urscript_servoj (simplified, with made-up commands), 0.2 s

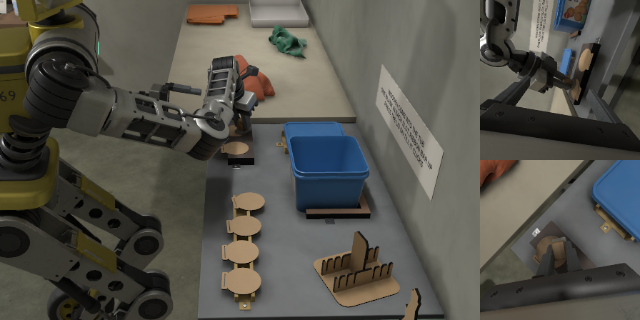R joints 59 -9 -74 71 -137 76 28, 461 175 50, 29 30 -91, 72 -69 0, 20. L joints -48 8 -4 140 -143 12 -125, 327 166 104, 95 -26 -14, -14 4 -99, 110. Torso joints 270. Base. Camera 176 -1055 716, 19 83 -53, 98 -22 0
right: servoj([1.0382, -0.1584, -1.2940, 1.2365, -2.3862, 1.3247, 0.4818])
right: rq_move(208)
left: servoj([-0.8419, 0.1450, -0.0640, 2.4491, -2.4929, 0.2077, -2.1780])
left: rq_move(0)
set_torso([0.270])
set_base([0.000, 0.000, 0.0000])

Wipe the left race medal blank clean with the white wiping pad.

right: servoj([1.0541, -0.2476, -1.3000, 1.1101, -2.3872, 1.2917, 0.4654])
right: rq_move(222)
left: servoj([-0.8415, 0.1446, -0.0634, 2.4494, -2.4928, 0.2091, -2.1775])
